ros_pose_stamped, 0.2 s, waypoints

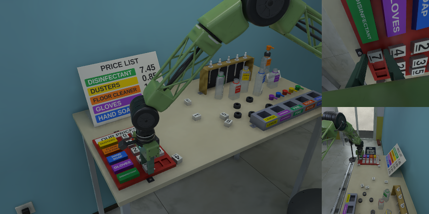R 942 285 839, 0 0 -100, 60 -80 0, 43. Base. Camera 787 985 1540, 12 -84 -52, -99 -13 -2
pose: {position: {x: 0.9419, y: 0.2849, z: 0.8386}, orientation: {x: 0.948, y: 0.317, z: -0.001, w: 0.001}}
gripper: {position: 0.0427}
base: {forward: 0.0000, left: 0.0000, turn_left: 0.000}

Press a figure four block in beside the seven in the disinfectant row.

pose: {position: {x: 0.9391, y: 0.2828, z: 0.8566}, orientation: {x: 0.948, y: 0.317, z: -0.001, w: 0.001}}
